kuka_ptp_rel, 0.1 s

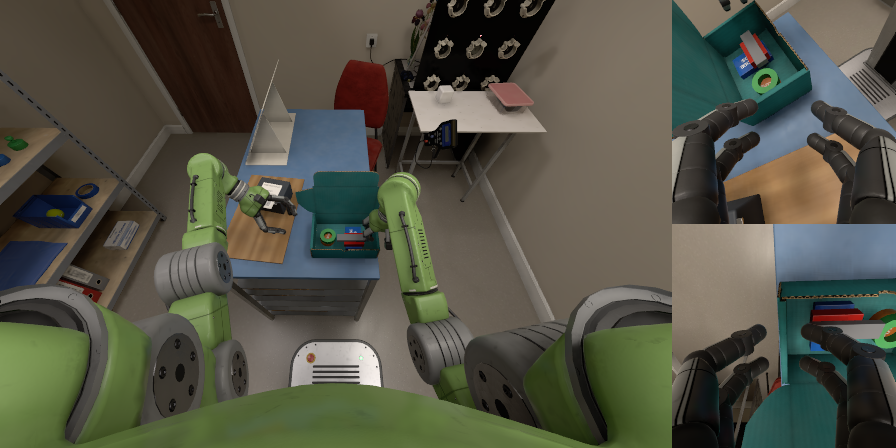R joints -10 -37 87 63 45 -130 -33, 466 -138 948, 17 -1 -98, 1 100 0, 32, tips 18 -24 147, 18 24 146, -18 23 146, -18 -24 147. L joints 17 0 89 1 96 -142 10, 497 163 972, -15 -69 -71, -83 48 -28, 50, tips 19 33 147, 18 -33 147, -18 -33 146, -18 33 147. Torso joints 737. Base. Head 0 57. Camera 103 1 1571, 54 0 -84, 0 -100 0

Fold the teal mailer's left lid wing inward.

R: GRIP(32.0)
L: PTP_REL {A1 1.44, A2 3.21, A3 -4.21, A4 0.12, A5 2.46, A6 -0.24, A7 2.33}
L: GRIP(50.1)
